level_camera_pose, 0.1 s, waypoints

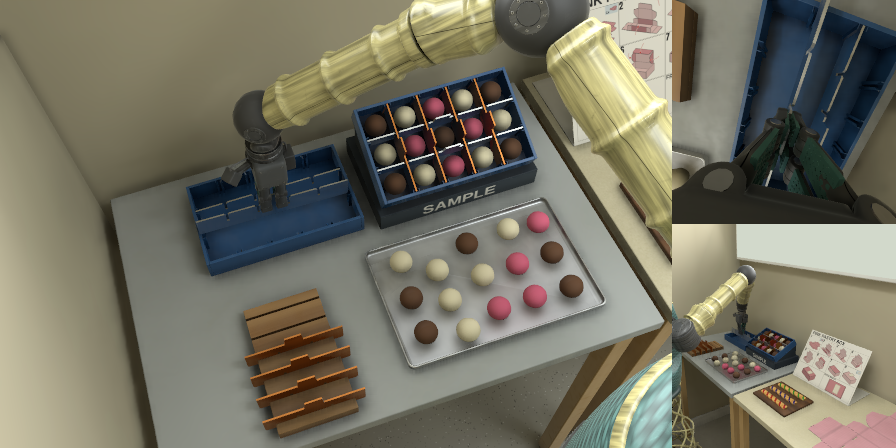R -187 1149 798, -3 100 -2, -31 1 95, 2. Base. Camera 2100, -5 84 54, 100 6 0
R453787449497600498469501595002 B500500500

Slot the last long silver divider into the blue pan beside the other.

R453789449496600498469501595000 B501500500
